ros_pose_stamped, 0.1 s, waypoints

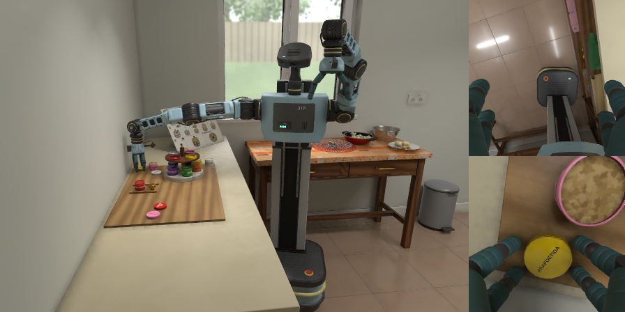R 170 -793 25, 0 0 -100, 85 53 0, 51, tips 18 -34 131, 19 34 131, -19 34 131, -19 -34 131. L 498 115 454, 0 0 -100, 0 -100 0, 112, tips 19 66 131, 19 -66 131, -19 -66 131, -19 66 131. Base. Camera 1740 -22 605, -94 -16 -30, -16 99 0
right_pose: {position: {x: 0.1698, y: -0.7929, z: 0.0246}, orientation: {x: -0.486, y: -0.874, z: 0.002, w: 0.000}}
right_gripper: {position: 0.0515}
right_thumb: {thumb_x: 0.0184, thumb_y: -0.0338, thumb_z: 0.1314}
right_index: {index_x: 0.0186, index_y: 0.0338, index_z: 0.1308}
right_middle: {middle_x: -0.0186, middle_y: 0.0341, middle_z: 0.1310}
right_ring: {ring_x: -0.0186, ring_y: -0.0337, ring_z: 0.1312}
left_pose: {position: {x: 0.4983, y: 0.1146, z: 0.4539}, orientation: {x: -1.000, y: 0.000, z: 0.001, w: 0.001}}
left_gripper: {position: 0.1117}
left_thumb: {thumb_x: 0.0186, thumb_y: 0.0661, thumb_z: 0.1310}
left_index: {index_x: 0.0186, index_y: -0.0661, index_z: 0.1310}
left_middle: {middle_x: -0.0186, middle_y: -0.0661, middle_z: 0.1310}
left_ring: {ring_x: -0.0186, ring_y: 0.0661, ring_z: 0.1310}
base: {forward: 0.0000, left: 0.0000, turn_left: 0.000}

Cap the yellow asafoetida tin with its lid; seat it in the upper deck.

right_pose: {position: {x: 0.1701, y: -0.7931, z: 0.0244}, orientation: {x: -0.486, y: -0.874, z: 0.002, w: 0.000}}
right_gripper: {position: 0.0254}
right_thumb: {thumb_x: 0.0184, thumb_y: -0.0191, thumb_z: 0.1315}
right_index: {index_x: 0.0186, index_y: 0.0194, index_z: 0.1309}
right_middle: {middle_x: -0.0186, middle_y: 0.0200, middle_z: 0.1311}
right_ring: {ring_x: -0.0186, ring_y: -0.0194, ring_z: 0.1312}
left_pose: {position: {x: 0.4984, y: 0.1143, z: 0.4542}, orientation: {x: -1.000, y: 0.000, z: 0.000, w: 0.000}}
base: {forward: -0.0005, left: -0.0006, turn_left: 0.000}
